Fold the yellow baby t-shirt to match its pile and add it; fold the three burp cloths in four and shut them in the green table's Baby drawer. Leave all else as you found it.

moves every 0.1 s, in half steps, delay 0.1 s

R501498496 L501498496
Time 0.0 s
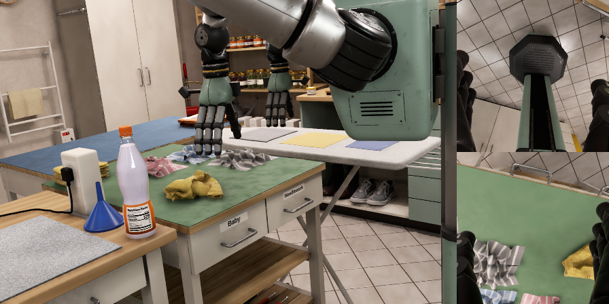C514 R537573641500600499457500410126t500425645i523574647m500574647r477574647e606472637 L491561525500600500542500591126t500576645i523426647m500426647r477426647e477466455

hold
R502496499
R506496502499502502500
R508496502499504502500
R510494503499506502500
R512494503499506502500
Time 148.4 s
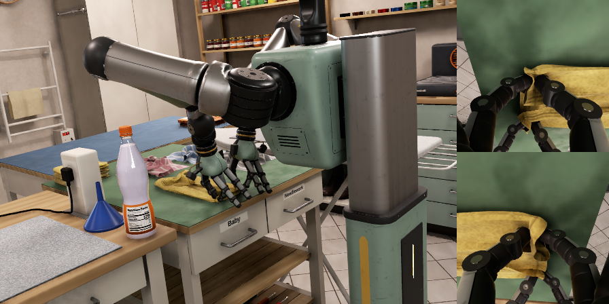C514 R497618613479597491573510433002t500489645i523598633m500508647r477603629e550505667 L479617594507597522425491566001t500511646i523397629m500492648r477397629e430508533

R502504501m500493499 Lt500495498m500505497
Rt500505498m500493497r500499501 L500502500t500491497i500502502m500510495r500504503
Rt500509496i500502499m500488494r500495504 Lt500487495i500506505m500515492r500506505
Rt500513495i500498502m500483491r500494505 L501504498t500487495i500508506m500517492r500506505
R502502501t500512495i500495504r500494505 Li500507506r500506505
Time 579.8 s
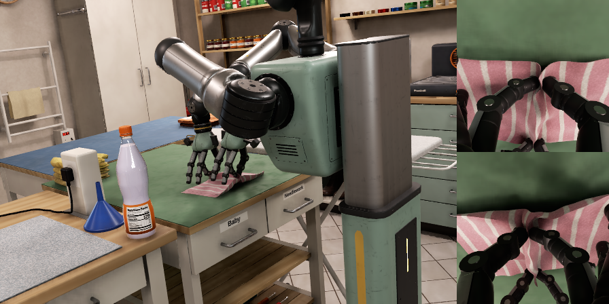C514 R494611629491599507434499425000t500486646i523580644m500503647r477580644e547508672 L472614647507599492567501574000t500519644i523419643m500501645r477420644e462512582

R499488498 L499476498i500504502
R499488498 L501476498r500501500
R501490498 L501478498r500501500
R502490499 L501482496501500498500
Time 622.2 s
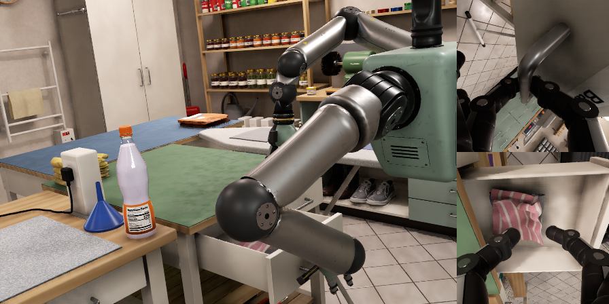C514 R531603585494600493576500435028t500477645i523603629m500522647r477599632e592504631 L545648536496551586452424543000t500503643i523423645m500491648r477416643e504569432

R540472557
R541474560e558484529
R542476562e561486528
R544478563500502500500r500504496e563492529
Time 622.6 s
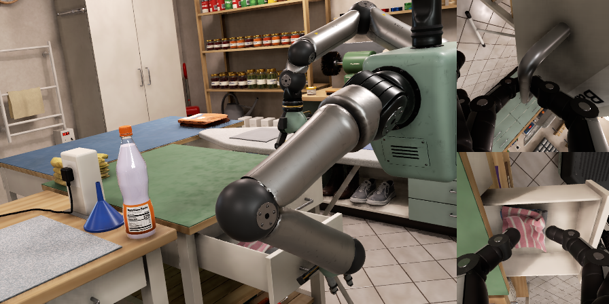C514 R540596599494600493575500434028t500477645i523603629m500522647r477598633e608500640 L545648536496551586452424543000t500503643i523423645m500491648r477416643e504569432

R546482565e565496527
R548484566e564498525
R544486563498500499500e560500522
R540490562r500504496
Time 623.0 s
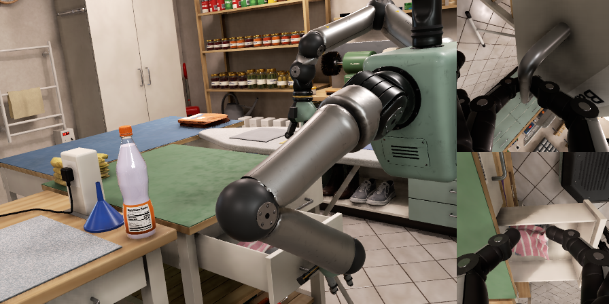C514 R549592614493600493575500434028t500477645i523603629m500522647r477598633e623500646 L545648536496551586452424543000t500503643i523423645m500491648r477416643e504569432

R535496552
R526498539
R516498523
R510498509r500504496
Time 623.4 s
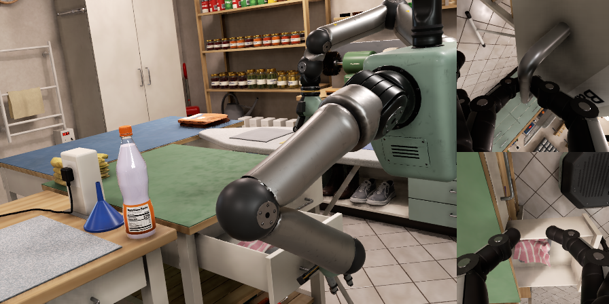C514 R555592623493599492575499434028t500477645i523603629m500522647r477598633e630501649 L545648536496551586452424543000t500503643i523423645m500491648r477416643e504569432

Rr500506494
R502498499
hold
Rr500504496
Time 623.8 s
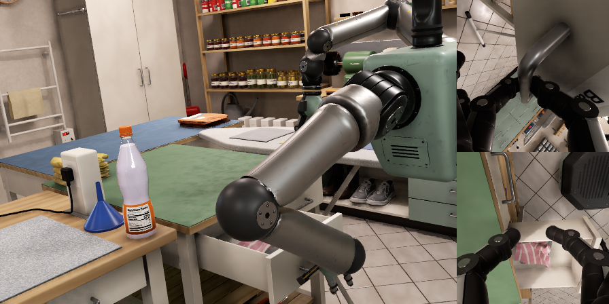C514 R556592625494599492575499434028t500477645i523603629m500522647r477599633e631501649 L545648536496551586452424543000t500503643i523423645m500491648r477416643e504569432

R501498498t500502500m500498500
R490500485t500506500m500495500
R476502468499502502500m500495500
R462504452t500506500m500495500
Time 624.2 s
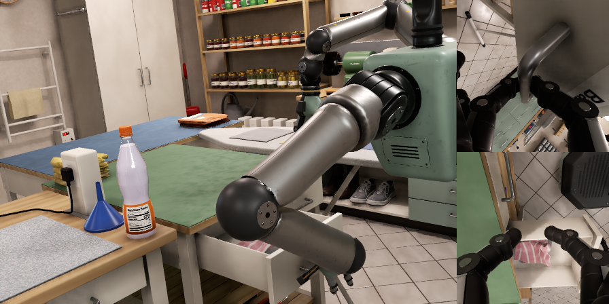C514 R554592622494599492575500434023t500479645i523603629m500519647r477599633e630501648 L545648536496551586452424543000t500503643i523423645m500491648r477416643e504569432

R453508440t500503499m500496499r500504496e437494480
R448512435t500506498i500497502m500490497r500502498e431496474
R449514437499500502500t500501500i500499500m500499500r500504496e433504474
R451516440t500505499i500499501m500494498r500503497e434508475
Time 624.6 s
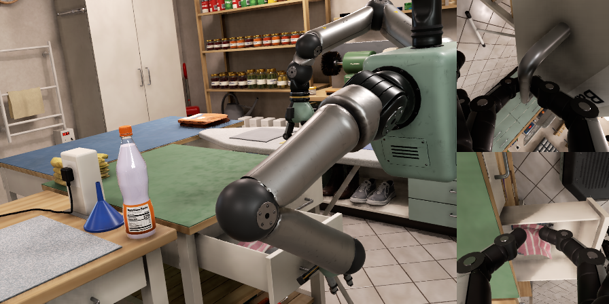C514 R542595608493599492574500433009t500485644i523600631m500512645r477598634e613500643 L545648536496551586452424543000t500503643i523423645m500491648r477416643e504569432

R452516442t500499501i500502498m500503502r500502498
R452518442m500502501
R452520442499500502500
R452522442499500504500
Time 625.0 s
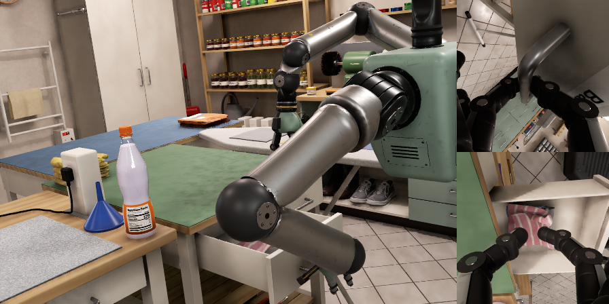C514 R531599595493599492574500433011t500485645i523602629m500514646r477596635e598503636 L545648536496551586452424543000t500503643i523423645m500491648r477416643e504569432

R452522442
R450524442498500501500
R446528441e439520451
R445532438499500502500
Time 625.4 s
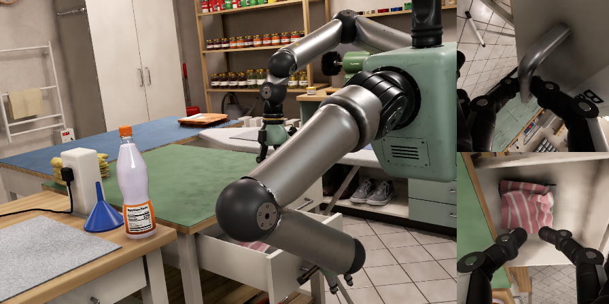C514 R520604583492599491574500433012t500485645i523602629m500514646r477595635e588507629 L545648536496551586452424543000t500503643i523423645m500491648r477416643e504569432

R447534439
R450538444499500502500
R456542452
R465546463499500504500
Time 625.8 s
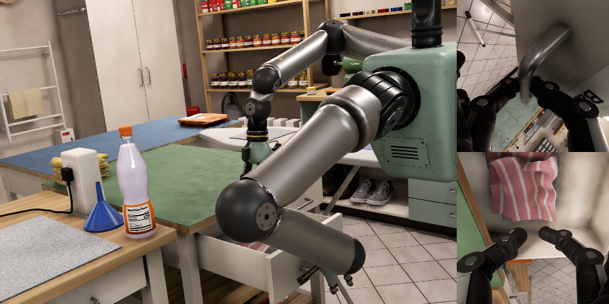C514 R508613570492599491574500433012t500485645i523602629m500514646r477595635e575513617 L545648536496551586452424543000t500503643i523423645m500491648r477416643e504570432

R475550472
R482560482
R485568487
R490568491
